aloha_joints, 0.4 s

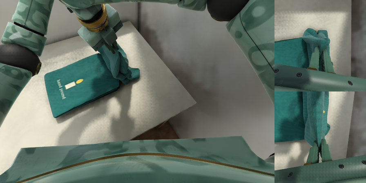R joints 109 -4 -90 85 125 -122 90, 473 66 1034, 28 -15 -95, 60 -74 30, 8. L joints 78 16 -36 71 95 -131 -93, 656 159 1035, 30 -16 -94, 9 -98 20, 8. Torso joints 294. Base. Camera 148 -3 1310, 46 -2 -89, -5 -100 0
[1.368, 0.272, -0.629, 1.247, 1.652, -2.283, -1.626, 0.07, 1.905, -0.076, -1.575, 1.480, 2.190, -2.132, 1.567, 0.07, 0.294, 0.000, 0.000, 0.000]

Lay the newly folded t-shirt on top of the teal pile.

[1.277, 0.331, -0.624, 1.344, 1.613, -2.244, -1.600, 0.05, 1.833, -0.114, -1.588, 1.492, 2.095, -2.101, 1.634, 0.05, 0.293, 0.000, 0.000, 0.000]
